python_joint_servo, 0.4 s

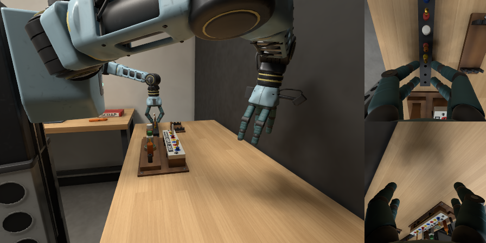R joints 107 54 -112 89 -72 81 7, 506 -278 152, -6 12 -99, -91 -41 0, 110, tips 19 -63 131, 19 63 131, -19 63 131, -19 -63 131. L joints 107 78 -121 121 -94 75 26, 389 322 73, 0 -1 -100, 96 -27 0, 19, tips 19 18 131, 19 -18 131, -19 -19 131, -19 19 131. Torso joints 674. Base. Camera 105 -625 309, 42 87 -25, 90 -43 -1
right.servo_j([1.876, 0.945, -1.959, 1.554, -1.253, 1.420, 0.122])
right.gripper.move(0.110)
right.move_thumb(0.019, -0.063, 0.131)
right.move_index(0.019, 0.063, 0.131)
right.move_middle(-0.019, 0.063, 0.131)
right.move_ring(-0.019, -0.063, 0.131)
left.servo_j([1.870, 1.369, -2.119, 2.109, -1.646, 1.316, 0.462])
left.gripper.move(0.019)
left.move_thumb(0.019, 0.018, 0.131)
left.move_index(0.019, -0.018, 0.131)
left.move_middle(-0.019, -0.019, 0.131)
left.move_ring(-0.019, 0.019, 0.131)
torso.move(0.674)
base.move(0.000, 0.000, 0.000)

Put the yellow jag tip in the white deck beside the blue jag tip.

right.move_thumb(0.019, -0.062, 0.131)
right.move_ring(-0.019, -0.064, 0.131)
left.servo_j([1.826, 1.350, -2.137, 2.096, -1.688, 1.266, 0.478])
left.gripper.move(0.004)
left.move_thumb(0.019, 0.010, 0.131)
left.move_index(0.019, -0.009, 0.131)
left.move_middle(-0.019, -0.014, 0.131)
left.move_ring(-0.019, 0.014, 0.131)
